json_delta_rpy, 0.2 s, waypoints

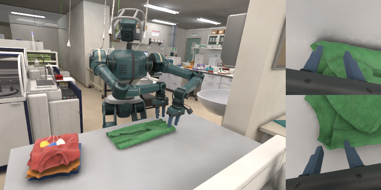R 267 179 856, 13 4 -99, 23 -97 -1, 44. L 405 195 857, -13 -3 -99, 23 -97 0, 45. Base. Camera 1178 -322 1292, -89 35 -27, 35 93 6

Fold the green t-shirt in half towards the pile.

{"right": {"position": {"x": -0.6, "y": -0.6, "z": -13.0}, "rotation": {"roll": -1.4, "pitch": -0.3, "yaw": 0.0}}, "left": {"position": {"x": -0.9, "y": 1.0, "z": -14.0}, "rotation": {"roll": -2.1, "pitch": -0.5, "yaw": 0.0}}, "base": {"forward": 0.1, "left": -0.1, "turn_left": 0.0}}
